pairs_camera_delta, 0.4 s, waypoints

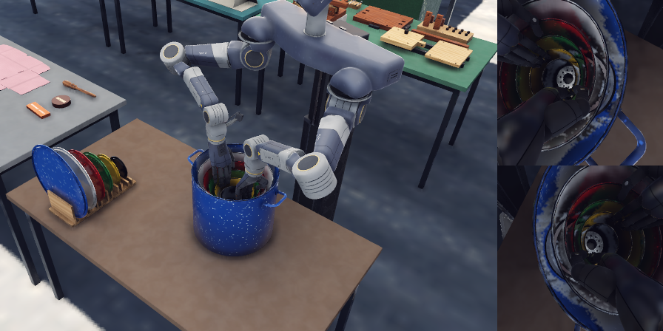R -121 -5 1764, -38 35 85, 49 86 -14, 27, tips 51 86 77, 21 128 112, 4 129 119, -13 129 112, -30 109 99. L 37 129 1615, 29 93 21, 54 3 -84, 23, tips 51 -86 77, 22 -124 115, 4 -124 121, -14 -123 115, -30 -108 99. Base. Camera 1345, 5 -77 -64

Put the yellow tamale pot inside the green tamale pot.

R: position x=-7 y=+1 z=+11 rotation rx=+1.5 ry=-0.5 rz=+1.2 grip=-16 thumb thumb_x=-1 thumb_y=+0 thumb_z=-1 index index_x=+0 index_y=-12 index_z=+8 middle middle_x=+0 middle_y=-11 middle_z=+4 ring ring_x=+0 ring_y=-8 ring_z=+6 little little_x=+0 little_y=+0 little_z=+0 | L: position x=+6 y=+13 z=+0 rotation rx=-1.8 ry=+0.2 rz=-1.5 grip=-16 thumb thumb_x=+0 thumb_y=+0 thumb_z=+0 index index_x=+1 index_y=+10 index_z=+6 middle middle_x=-1 middle_y=+14 middle_z=+5 ring ring_x=+0 ring_y=+12 ring_z=+6 little little_x=+0 little_y=+0 little_z=+0 | base forward=+0 left=+0 turn_left=+0.0
